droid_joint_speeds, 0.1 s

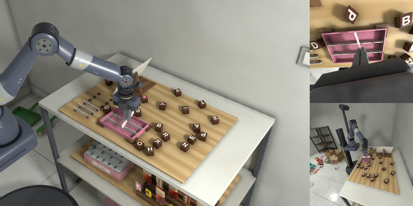R joints 42 50 70 1 59 -55, 457 -361 71, 1 0 -100, 21 -98 0, 1. Torso joints 520. Base. Camera -382 -1138 1085, 62 46 -63, 60 -80 0

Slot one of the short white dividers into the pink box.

[0.13, 0.15, -0.29, -0.03, 0.16, 0.47, 1.00, 0.000, 0.000, 0.000, 0.00]
